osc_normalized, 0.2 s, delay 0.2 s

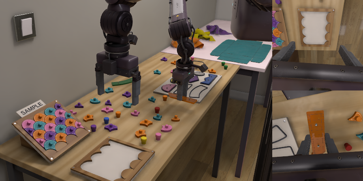R 299 -25 57, 0 0 -100, 38 93 0, 35. L 463 409 235, 0 0 -100, -93 36 0, 110. Base. Camera 251 1197 609, 18 -90 -40, -98 -20 1

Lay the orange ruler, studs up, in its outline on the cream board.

[0.003, -0.108, -0.002, 0.000, -0.013, -0.224, 1.00, 0.000, 0.000, 0.000, 0.000, 0.000, 0.000, -1.00, 0.000, 0.000, 0.000]
